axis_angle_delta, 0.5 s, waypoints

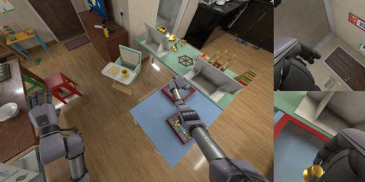R 574 -544 74, 0 0 -100, 21 -98 0, 20, tips 15 29 124, 22 64 125, 5 63 125, -11 40 63, -27 38 57. L 483 344 449, 82 33 -46, -51 6 -86, 96, tips 15 12 123, 26 -105 124, 5 -106 125, -16 -106 122, -40 -102 103. Base. Camera 223 -15 863, 47 -11 -88, -23 -97 0

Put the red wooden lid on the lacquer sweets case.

right position: -0.6 0.2 3.6; rotation: -0.53 0.25 -0.81 0.1; gripper: 0.5; thumb: 0.1 1.3 -0.4; index: -0.1 -0.7 -0.2; middle: 0.0 -0.8 -0.3; ring: 0.0 0.1 -0.6; little: 0.0 0.1 -0.4
left position: 0.0 0.0 0.0; rotation: -0.19 0.92 0.34 0.1
base: 0.0 0.0 0.0
